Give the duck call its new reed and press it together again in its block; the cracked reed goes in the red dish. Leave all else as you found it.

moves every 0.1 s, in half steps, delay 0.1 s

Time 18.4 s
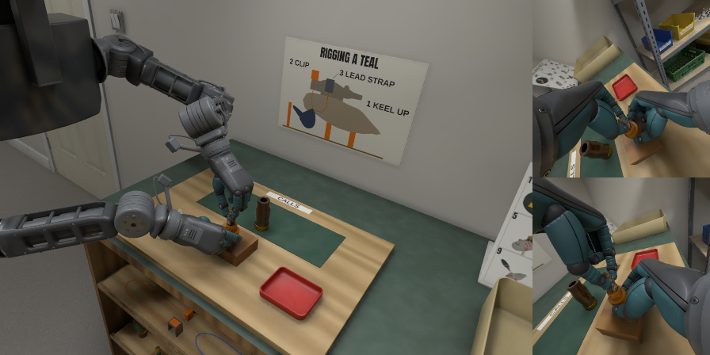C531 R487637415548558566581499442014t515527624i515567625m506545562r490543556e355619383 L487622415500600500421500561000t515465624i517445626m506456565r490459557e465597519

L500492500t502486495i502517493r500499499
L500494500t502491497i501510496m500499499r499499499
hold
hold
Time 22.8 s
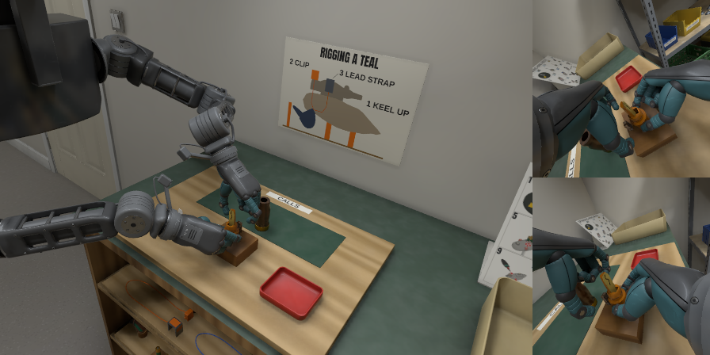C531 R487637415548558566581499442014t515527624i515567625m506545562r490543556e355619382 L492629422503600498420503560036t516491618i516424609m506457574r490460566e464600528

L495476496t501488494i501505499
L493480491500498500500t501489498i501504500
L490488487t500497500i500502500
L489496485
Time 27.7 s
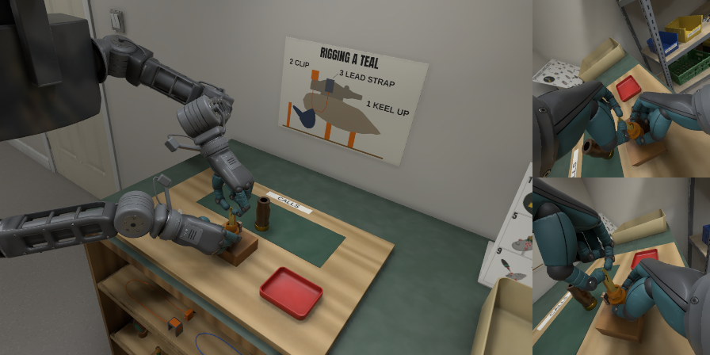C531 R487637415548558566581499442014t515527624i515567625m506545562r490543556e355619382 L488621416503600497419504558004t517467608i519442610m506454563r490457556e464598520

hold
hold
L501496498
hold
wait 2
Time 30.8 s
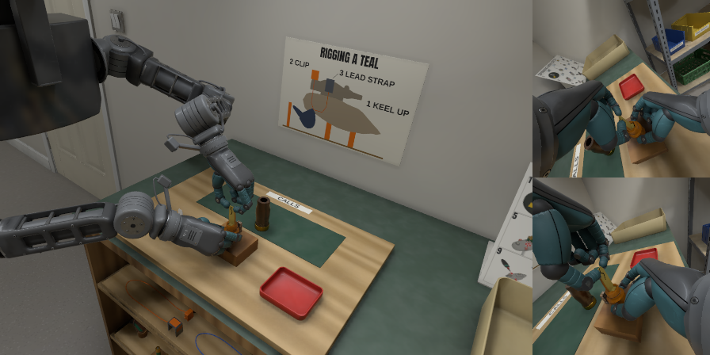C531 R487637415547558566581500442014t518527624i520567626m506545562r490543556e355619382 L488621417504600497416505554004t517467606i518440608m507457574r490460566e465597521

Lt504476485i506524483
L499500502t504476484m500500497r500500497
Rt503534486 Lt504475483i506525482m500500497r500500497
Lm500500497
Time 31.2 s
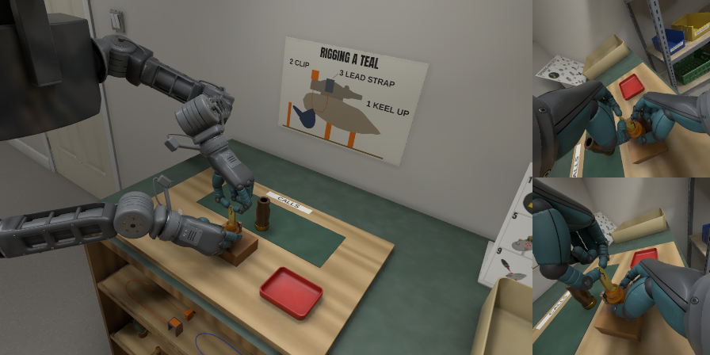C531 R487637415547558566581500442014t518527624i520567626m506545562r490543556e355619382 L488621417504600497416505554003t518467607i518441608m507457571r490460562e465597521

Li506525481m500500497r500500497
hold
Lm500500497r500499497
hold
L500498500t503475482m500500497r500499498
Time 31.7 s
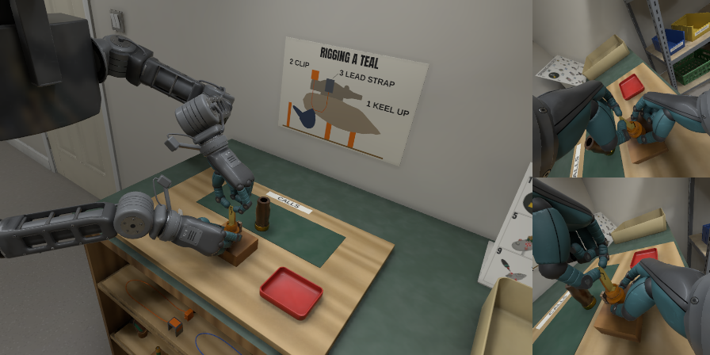C531 R487637415547558566582499442014t518527624i520567626m506545562r490543556e355619382 L488620417504600497416505554003t518466607i518441609m507457567r490459558e465597521

L500492500
L501486498
L501484498m500499499r500499499
Rt503534486 L501486498
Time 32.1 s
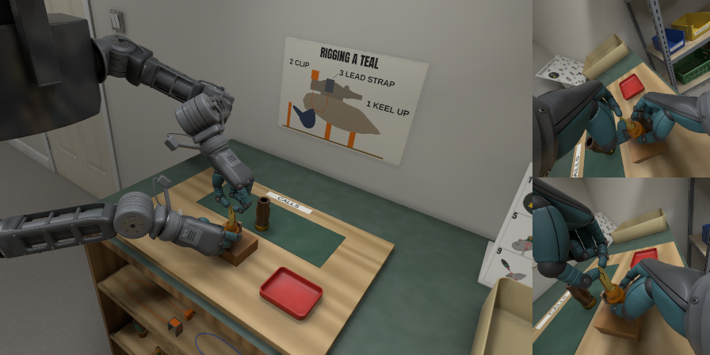C531 R487637415547558566581499442014t518527624i520567626m506545562r490543556e355619382 L488620417503600497416504554003t517466608i518441609m507457564r490458557e465597520

hold
hold
hold
hold
L518498488t504476482i506523481m500499499
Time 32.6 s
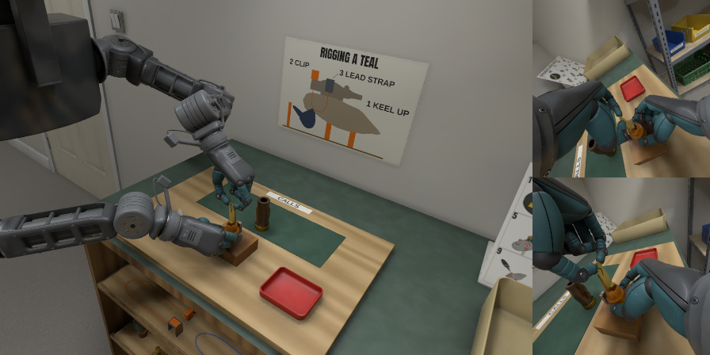C531 R487637415547558566581499442014t519528624i520567626m506545562r490543556e355619382 L488618417504600497416505554003t517466608i518441609m507456563r490457556e465596520

L535496473t503479485i505521484r500499499
Rt504534486i500468486 L545498460494500500500t503483489i504517488m500499497r500499498
L551504456487502501500t502488492i503513492
L559512451474504505500t501490493i502511493
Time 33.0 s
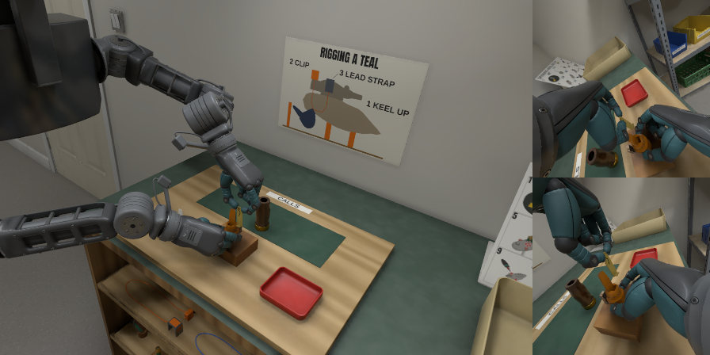C531 R487637415547558566581499442014t519527624i520567626m506545562r490543556e355619382 L495618411503600496416505554004t517467608i518442609m507455562r490457555e464595515

L566518445463508506500t502488492i502512492m500500501
Ri502469487 L567522443458508507500t502487492i501513491r500500501
L566522445456508506500t502486491i502515490e491514481
L557522450459506505500t503484491i501516489m500500501
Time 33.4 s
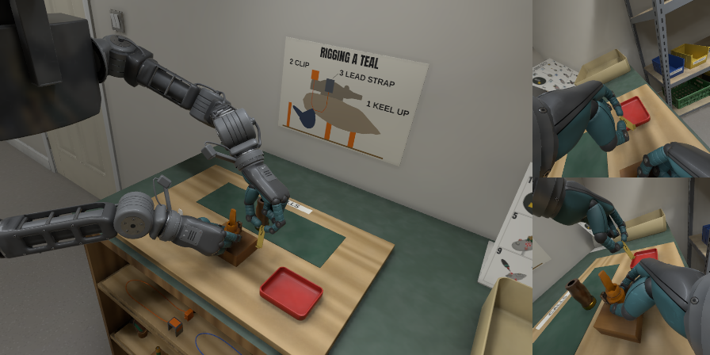C531 R487637415548558566581499442014t519527624i518567625m506545562r490543556e355619382 L508620399498596473418514556004t517466607i521441609m507454561r490456554e462598511

Ri505470488 L550526458466506503500t504483490i501517488r500500501
L542532461480504502500
L539534464
L529532471i503517489
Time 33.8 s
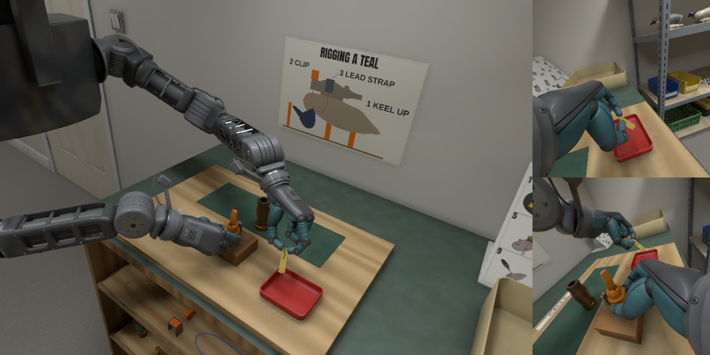C531 R487637415548558566581498442014t519527624i515567625m506545562r490543556e355619382 L519626388493588452420524555004t517467607i519442609m507454562r490456555e459599504

Rt502534486 L522530479
L511518489t503484490i503515490
Lt502489493i501511493
L500502500t502491495i501509495
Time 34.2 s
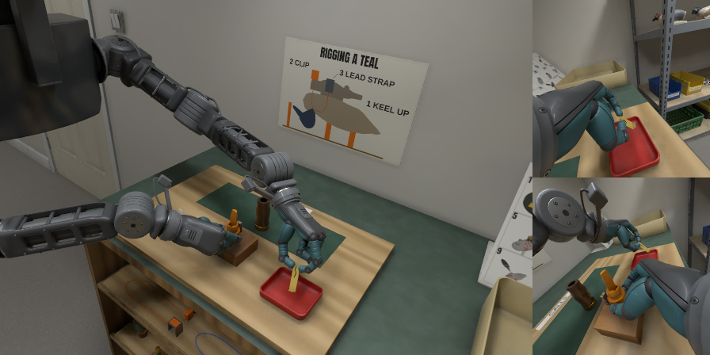C531 R487637415548558566582498442014t519527624i515567625m506545562r490543556e355619382 L524631383493587451420524555004t517467607i519442609m507454562r490456556e455595494

Lt501492495i502508495
Rt501534486
L499504502
L497520501
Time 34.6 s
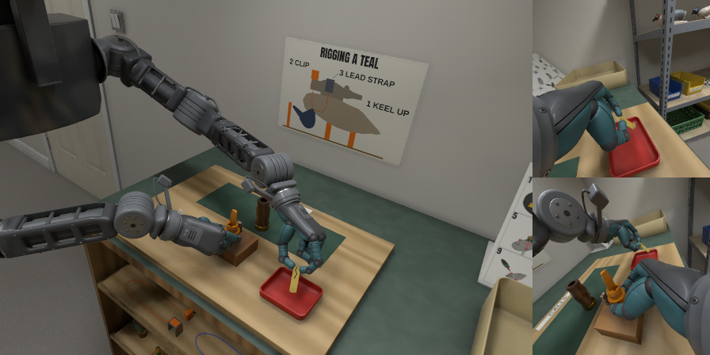C531 R487637415548558566581498442014t519527624i515567625m506545562r490543556e355619382 L524631383493587451420524555004t518467607i519441609m507454562r490456556e455595493

L494536498
Rt500534487 L494538498
L497528501498500499500
L499516502
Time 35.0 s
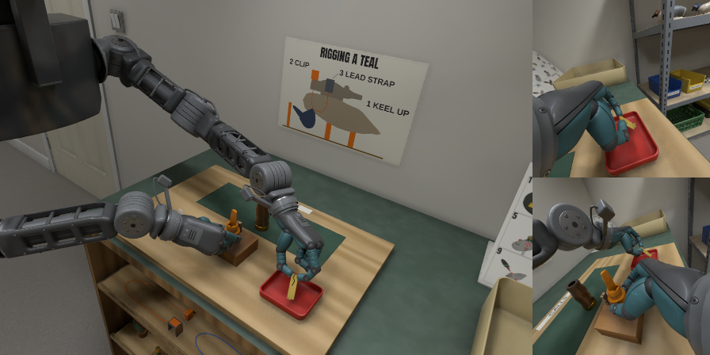C531 R487637415548558566581499442014t519527624i515567625m506545562r490543556e355619382 L524637383493587451420524555004t518467607i519441609m507454562r490456556e453596492

hold
L498500499
Rt500534486
Lt501494497i501507496
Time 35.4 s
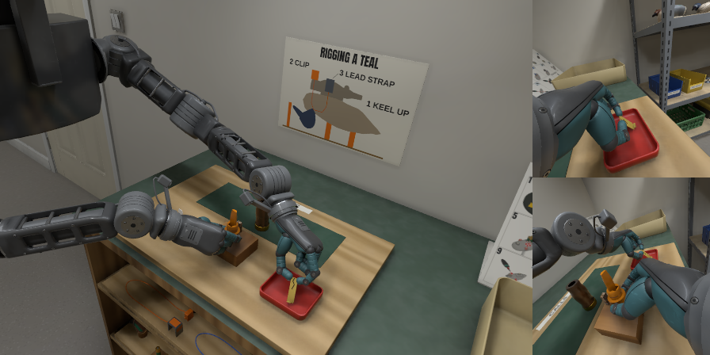C531 R487637415548558566581499442014t518527624i515567625m506545562r490543556e355619382 L524639383493587451420525555004t518467607i519441609m507454562r490456556e453597492

Lt500498499i500502499
Lt500501500i500499500
Lt500504501i500496500
Rt499534485i506469487 Lt500506501i500494500
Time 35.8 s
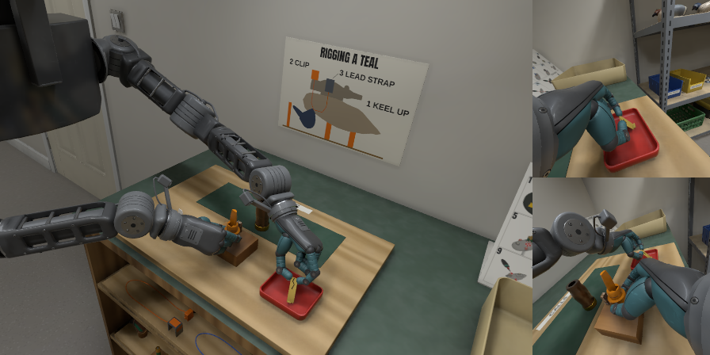C531 R487637415548558566581499442014t518527624i515567625m506545562r490543556e355619382 L524639383493587451420525555005t518467607i519441608m507454562r490456556e453597492

Lt499508500i499490500m500501505r500502504
Li499492499m500501506r500501505
Rt499533486 Lt499503499i499495499m500502508r500501505
Lm500501507r500501505
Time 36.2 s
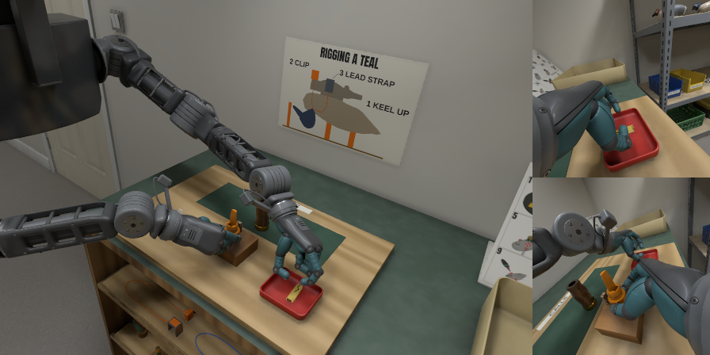C531 R487637415548558566581499442014t518527624i515567625m506545562r490543556e355619382 L524639383493587451420525555018t517476607i518431608m507455567r490458560e453597492

Li499500500r500501505
Lm500500503r500501504
Lr500501503
L497498501
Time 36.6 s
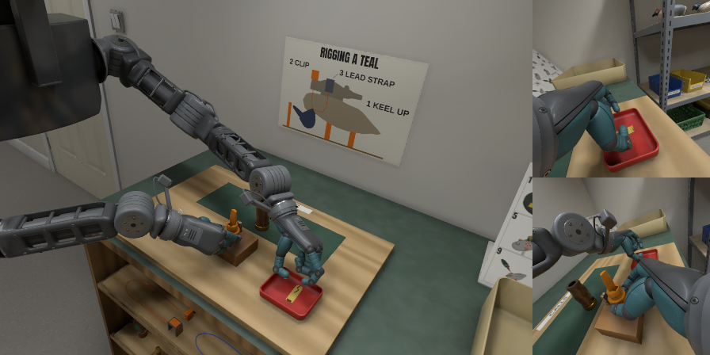C531 R487637415548558566581499442014t518527624i515567625m506545562r490543556e355619382 L524639383493587451420525555018t517476606i517430608m507457573r490459565e453597492

Rt498534486 L497480501
L497460503502500501500
L492452503512498498500
L488458504522498498500
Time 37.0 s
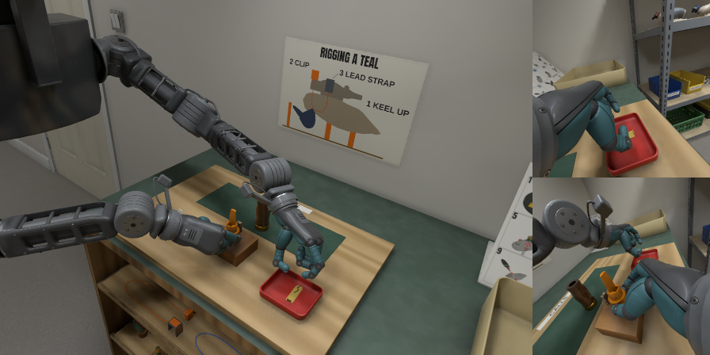C531 R487637415548558566581499442014t516527624i515567625m506545562r490543556e355619382 L523633383494588452420524555018t517476606i517430608m507457574r490460566e454596494

L482460506529498497500
L479458509534498497500
L477458510536498497500
L478460506534498497500
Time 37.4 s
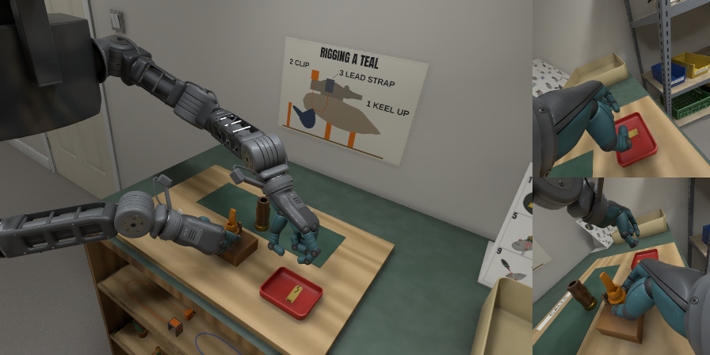C531 R487637415548558566581499442014t515527624i515567625m506545562r490543556e355619382 L520624385497596473419514557018t517476606i517430608m507457574r490460566e456590492

L487474505520498498500
hold
L500502504502500501500
L500500500
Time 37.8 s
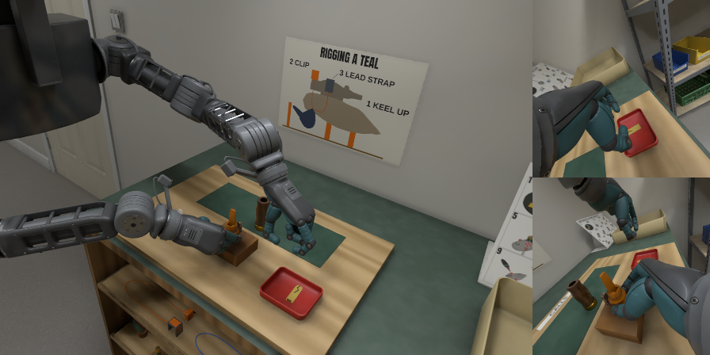C531 R487637415548558566581499442014t515527624i515567625m506545562r490543556e355619383 L518620387498599485419508558018t517476606i517430608m507457574r490460566e455584488

hold
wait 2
Lt500502504i499496506
Lt501511513i498486514
Lt500524517i498473516
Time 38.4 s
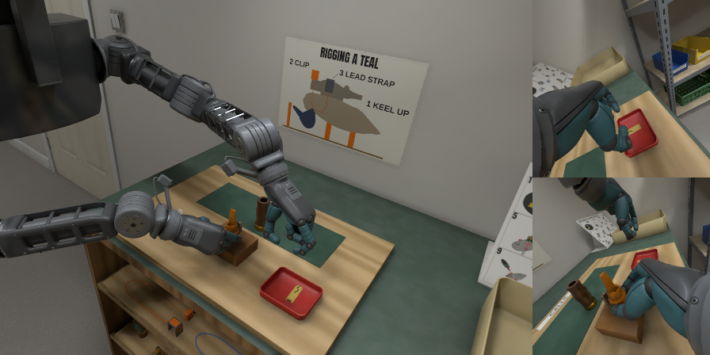C531 R487637415548558566581499442014t515527624i515567625m506545562r490543556e355619382 L518620387498599485419507558019t517476607i517429609m507457574r490460566e454583488

Lt499530512i500470509
Lt500525504
Lt498513499
Lt498505499
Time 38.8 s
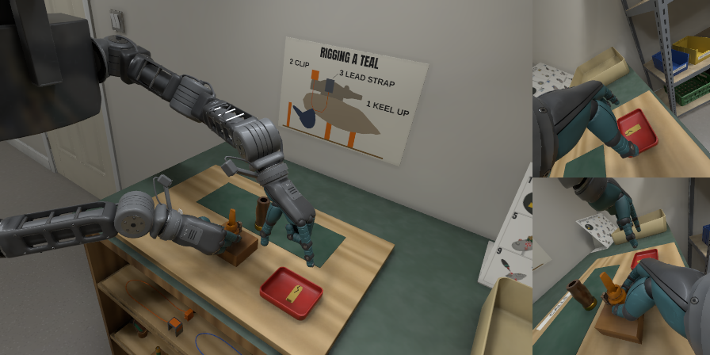C531 R487637415548558566581499442014t515527624i515567625m506545562r490543556e355619383 L518620387498599485419507558066t517507624i515396624m507457574r490460566e454583488

hold
Lt499501500
hold
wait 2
L489496517500508500500t500489501i499512501e520510534
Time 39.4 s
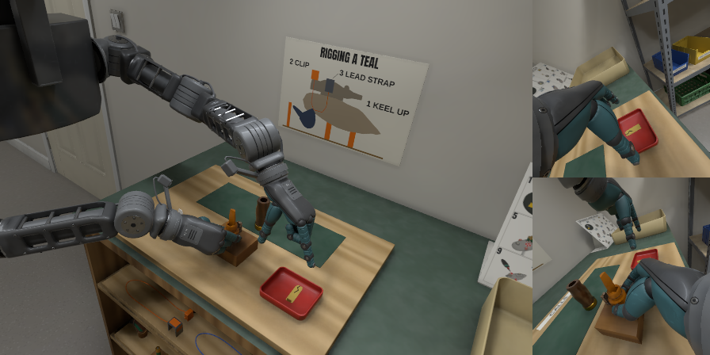C531 R487637415548558566581499442014t515527624i515567625m506545562r490543556e355619383 L518620387498599485419507558071t515512623i516396624m507457574r490460566e454583488

L477492534499518497500t500488501
L470490552499526497500t500486501i499513500
L461486558498530499500i500511500
L457482562498532499500i500512500
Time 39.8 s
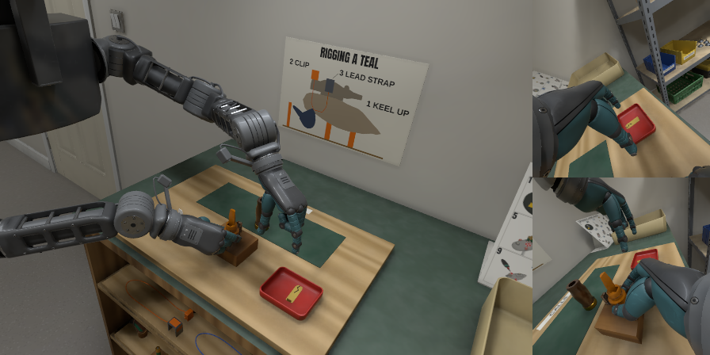C531 R487637415548558566581499442014t515527624i515567625m506545562r490543556e355619382 L513618395498599484428509569050t515498627i514410625m507457574r490460566e460588499

L456484566501534498500t500497498i500512500
L452484565501534498500t500492499i500511500
L447486560498536499500t500489500i500512500
L442490556498536499500t500489500i500511500e508510575
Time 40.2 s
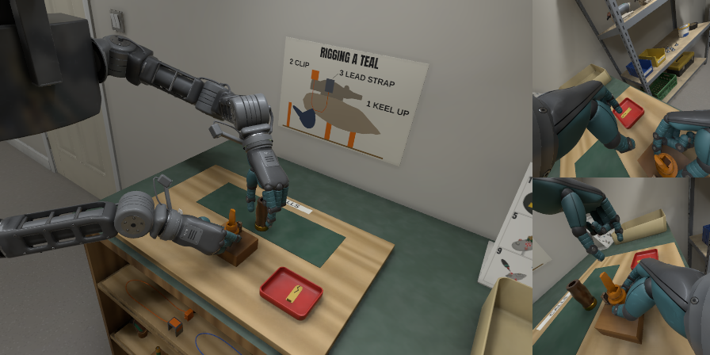C531 R487637415548558566581499442014t515527624i515567625m506545562r490543556e355619382 L503614408497599485447511584035t515491624i515425625m507457574r490460566e465594518

L439496555499538497500t500489500i500506500
L435498549499538497500t500490500i500504500
L431500543498538499500t500490500
L429502540498540499500t500498500i501506499
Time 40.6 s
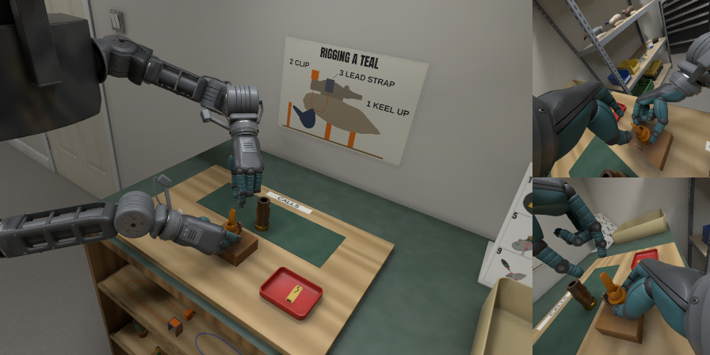C531 R487637415548558566581499442014t515527624i515567625m506545562r490543556e355619382 L490613419495599484472514595018t515478624i515433626m507457574r490460566e466596532

L429508540499540497500t501489497i502514496m500500498r500500498
L429514536501538498500t500497499i500503499m499500501r500500499
L429520531500538500500t501488498i501508498m500500499r500500498
L428524527498536499500t500502501i499492502m500500502r500500501
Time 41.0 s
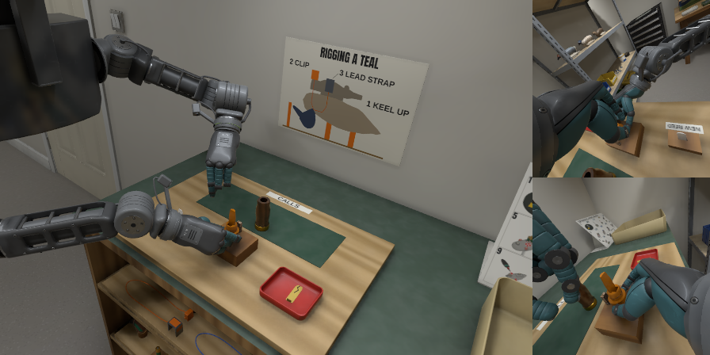C531 R487637415548558566581499442014t515527624i515567625m506545562r490543556e355619382 L475615427493599486501514599006t515470623i516442624m506457573r490460565e465599542

L431530526499534497500i499493502m500500501
L437532522499536497500
L446534517499538497500
L458538513500526500500
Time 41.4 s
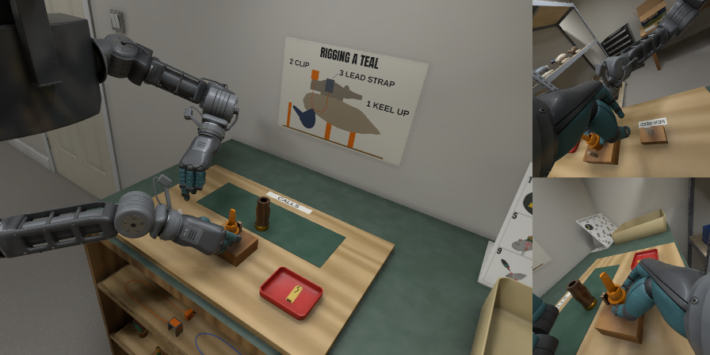C531 R487637415548558566581499442014t515527624i515567625m506545562r490543556e355619382 L461621433492599487527515595011t515472624i515436626m506457574r490460566e463603546

L470544509500510500500
L485544505500502500500e493510512
L495540502500502500500e495506511
L499532502
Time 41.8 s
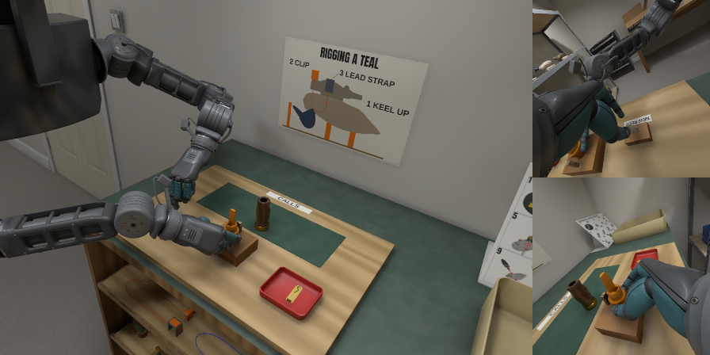C531 R487637415548558566581499442014t515527624i515567625m506545562r490543556e355619382 L455630434491599487536515592011t515472624i515435626m506457574r490460566e461606549

L497526501
L498514499500502500500
L498504499
hold
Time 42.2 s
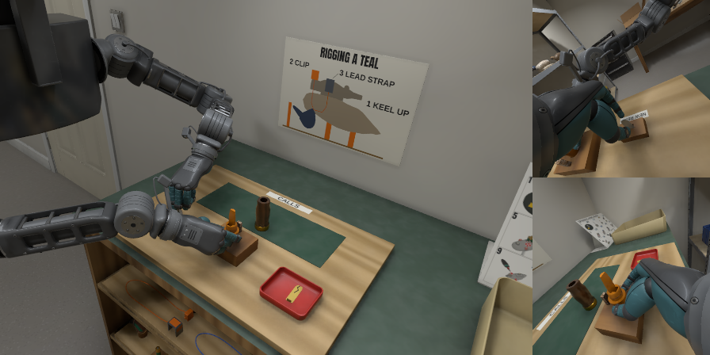C531 R487637415548558566581499442014t515527624i515567625m506545562r490543556e355619382 L455635434491599487537515592011t515472624i515435626m506457574r490460566e460607549

hold
L500500500502498501500t500496501i501506500
L499498497501498503500
Lt500496500i501506500
Lt499494500i500506500
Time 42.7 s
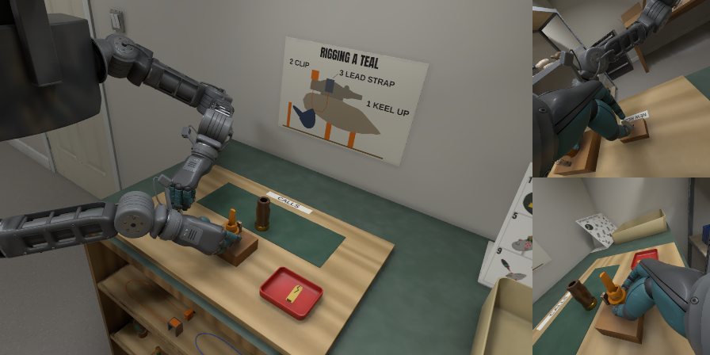C531 R487637415548558566581499442014t515527624i515567625m506545562r490543556e355619382 L455634434490599488536515592006t515469625i516440626m506457574r490460566e460607549

Li500506500
Lt500495500i501506500
Lt500494500i501505500
Lt500494499
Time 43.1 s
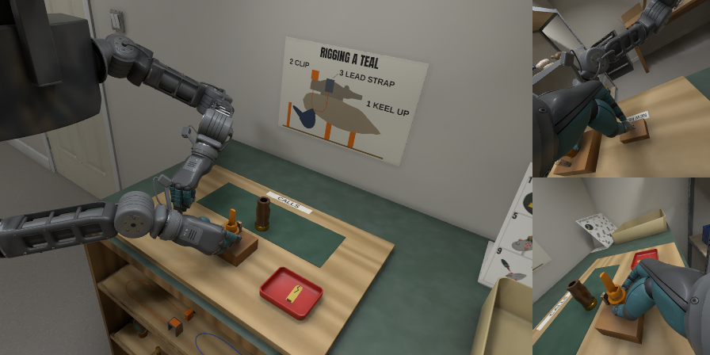C531 R487637415548558566581499442014t515527624i515567625m506545562r490543556e355619382 L455634434490599487536515592000t515463625i517447626m506457574r490460566e460607549

Lt500494500
Lt500497499i500505499
Lt501494498i501510497m500500497r500500498
Lt501493497i502512496r500500497
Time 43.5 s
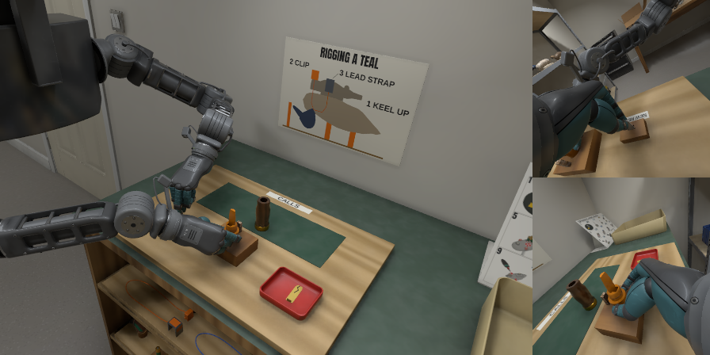C531 R487637415548558566581499442014t515527624i515567625m506545562r490543556e355619382 L455634434490599487536515592000t515460625i516448626m506457574r490460566e460607549

Lt502489496m500500497
Lm500500497r500500497
L499498502m500500497r500500497
L499482502m500500497
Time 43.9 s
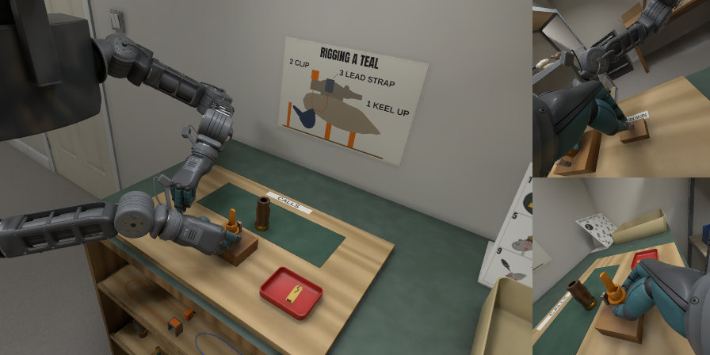C531 R487637415548558566581499442014t515527624i515567625m506545562r490543556e355619382 L455634434490599488536515592000t515461625i517450625m506456570r490460562e460607549

L500464500m500500497r500500497
L507444494
Rt502534486i505470488 L513428488m500500497r500499497
L533422479
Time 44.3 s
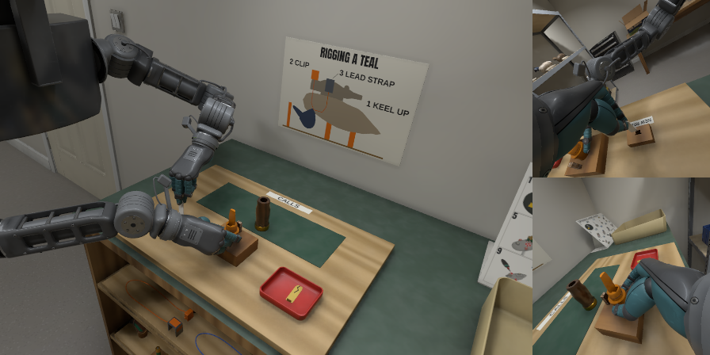C531 R487637415548558566581499442014t515527624i515567625m506545562r490543556e355619382 L456625433490599487536515592000t515461625i517450625m506456567r490460559e462605547

L549430470501500498500m500500497r500499498
L568454461
L579480455502498496500
L577496456503498497500m500499499r500499499
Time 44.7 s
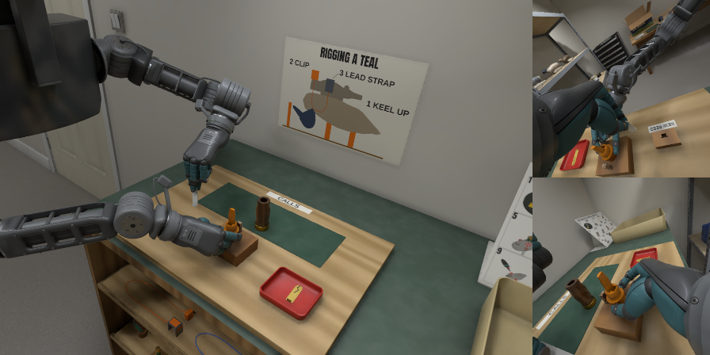C531 R487637415547558566581500442014t517527624i522567626m506545562r490543556e355619382 L468613426491599488536514592000t515461625i517450625m506456564r490458557e465599537

L570502462
Rt502534486 L560504469502500496500
L550506473
L537508478
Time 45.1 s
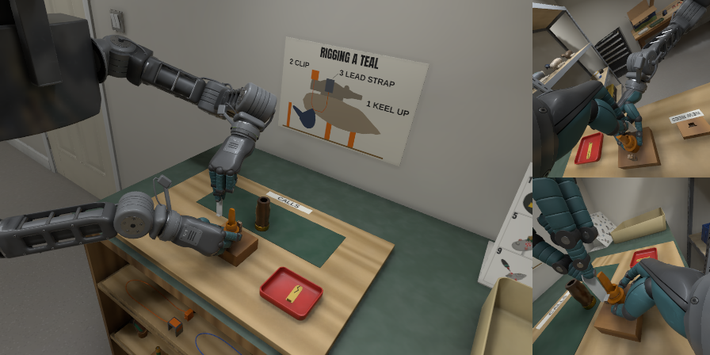C531 R487637415547558566581500442014t517527624i522567626m506545562r490543556e355619382 L483613418493599490536512593000t515461625i517450625m506455563r490458556e466595525

L527510487
L513506495
Rt502535485 L504502500
hold
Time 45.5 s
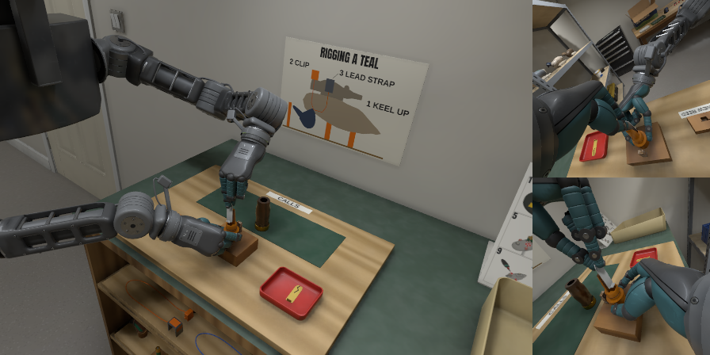C531 R487637415547558566581500442014t518527624i522567626m506545562r490543556e355619382 L487614416493599490536512593000t515461625i517450625m506455563r490458556e466594519

hold
Rt503534486 L500504500507498494500
L500506500511496489500
L501504498
hold
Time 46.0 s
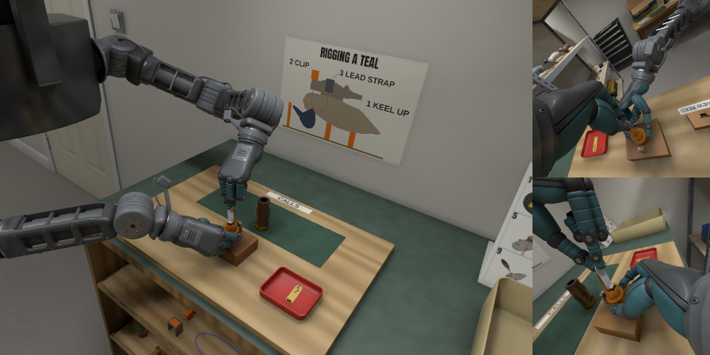C531 R487638414547559566581500442014t518527624i522567626m506545562r490543556e355619382 L488615416498600494534506594000t515461625i517450625m506455563r490458556e466593519

hold
Rt504534486
R501506503 L499500502502500501500
hold
L502500501504502502500
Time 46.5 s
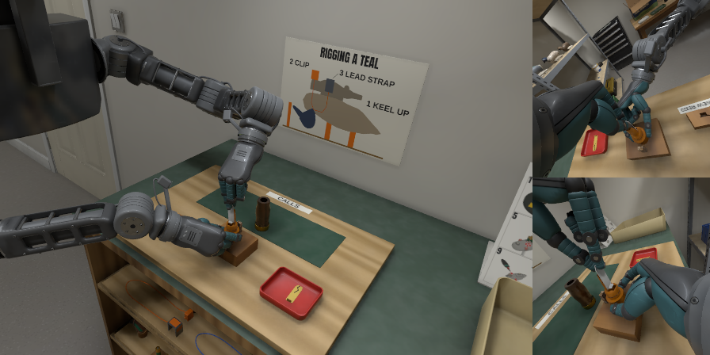C531 R487638414547559566581500442014t519527624i522567626m506545562r490543556e355619382 L488615416498600495534505594000t515461625i517450625m506455563r490458556e466593519

L502502501
Rt504535485i499469486 L502504501
L501506503
Ri501469487 L501506503
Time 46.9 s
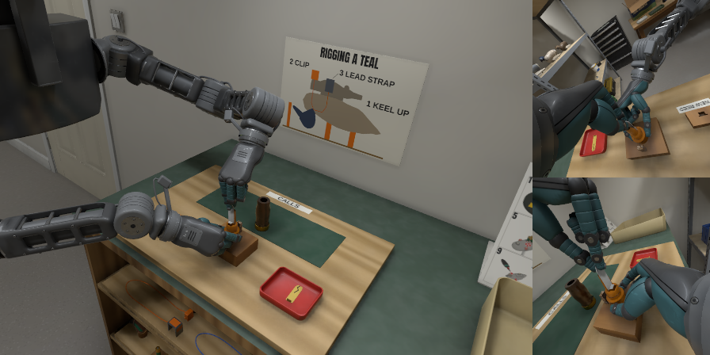C531 R487637415548558566581499442014t519527624i516567625m506545562r490543556e355619382 L488616416497600497535504594000t515461625i517450625m506455563r490458556e466592518

Rt504534485i505472489 L499508502e503496503
L498508499
L500510500
L497512501
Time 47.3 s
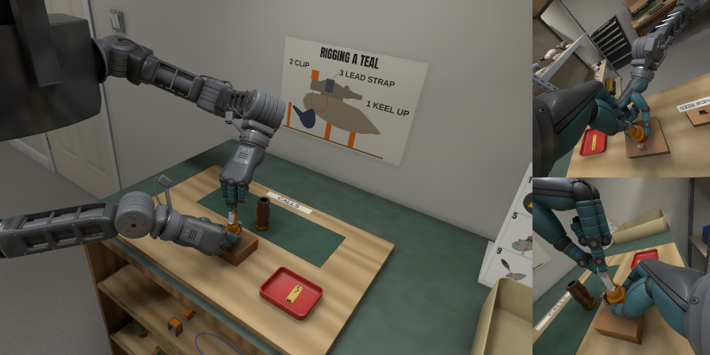C531 R487637415548558566581499442014t519527624i515567625m506545562r490543556e355619383 L488616416498600496535504594000t515461625i517450625m506455563r490458556e466592518

L497514503
L497518503
hold
Rt502535485i504471489 Lt504489497i501508497r500499500
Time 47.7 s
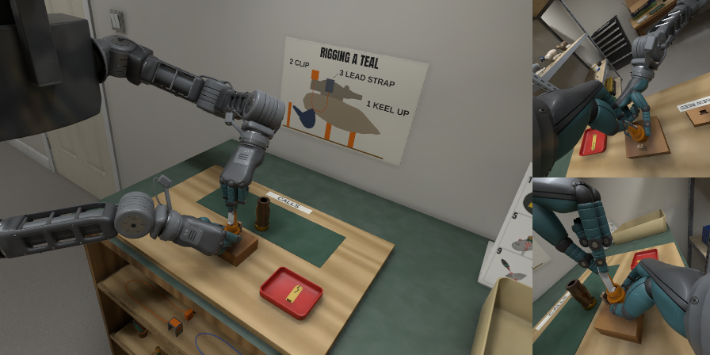C531 R487637415548558566581499442014t519527624i516567625m506545562r490543556e355619383 L488617416498600496535505594000t514460624i517450625m506455563r490458556e466592518

L497506501
L497500501
Rt501534486i496469487 L497496501
R503502503500500500500 L500492500
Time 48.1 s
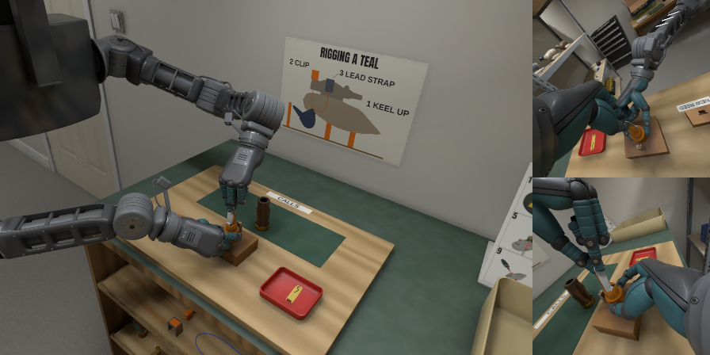C531 R486638414547559566581500442014t521527624i526567626m506545562r490543556e355620382 L488617416497600497535504594000t515462625i517451625m506455563r490457556e466592518

L500492500
hold
R497510501t504534486i504470488
hold
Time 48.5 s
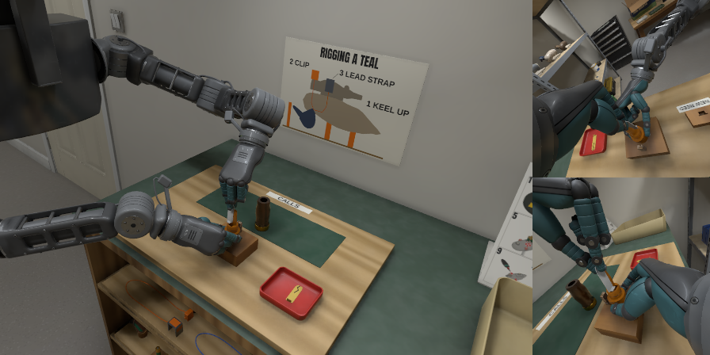C531 R487637415548558566581499442014t518528624i516567625m506545562r490543556e355619383 L488616416497600497535504594000t515461625i517451625m506455563r490457556e466592518

Li500506498
L500498500
L500494500
hold
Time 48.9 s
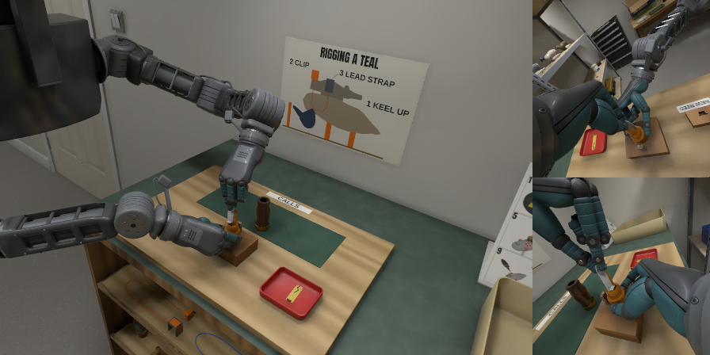C531 R487637415548558566581499442014t519528624i517568625m506545562r490543556e355619383 L488615416497600497535504594000t515461625i517450625m506455563r490457556e466591518

hold
hold
L501500498502496501500
Rt502534486 L503500497504492500500
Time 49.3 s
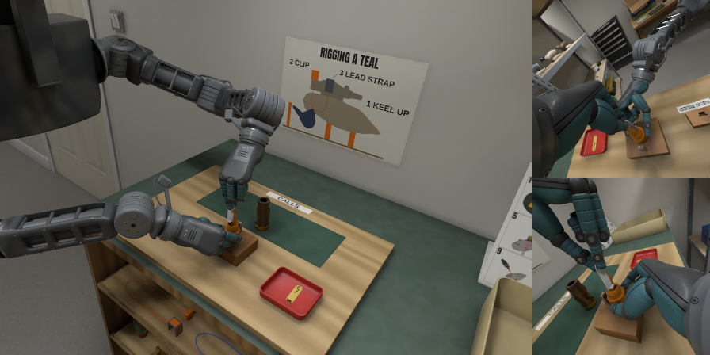C531 R487637415548558566581499442014t519528624i517568625m506545562r490543556e355619383 L488615416497600497535504594000t515461625i517450625m506455563r490457556e466591518

L504502495504490500500
L504502495504490500500
L503502499503494499500
L500500500
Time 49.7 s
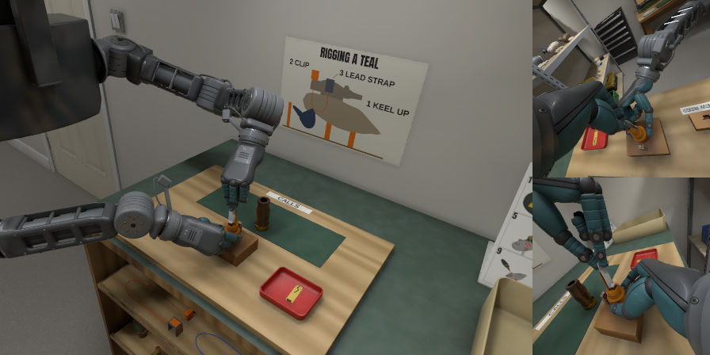C531 R487637415548558566581499442014t519528624i517568625m506545562r490543556e355619383 L489615415498600500528501596000t515460625i517450625m506455563r490457556e466590517

hold
hold
L500502500500508500500
L498502499501516498500
L498500499501518498500
